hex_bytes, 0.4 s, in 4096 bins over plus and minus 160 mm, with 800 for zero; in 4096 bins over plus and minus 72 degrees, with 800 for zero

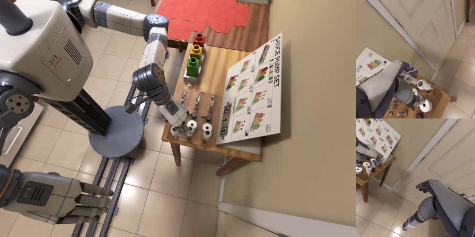R -229 433 13, 0 100 0, 97 0 -23, 96, tips 15 -12 123, 21 106 124, 4 106 125, -13 107 122, -28 104 102. L -35 629 239, 0 100 0, -74 0 68, 66, tips 14 -6 124, 24 -87 126, 7 -87 125, -10 -40 66, -21 -39 60. Base. Camera 1626, -3 92 40, 100 3 0

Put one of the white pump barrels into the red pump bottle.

8008008008008008000008008008008008008008008008008008008008008008008287EE8208047FE80F507800800800800800800800800800800800800800800800800800800
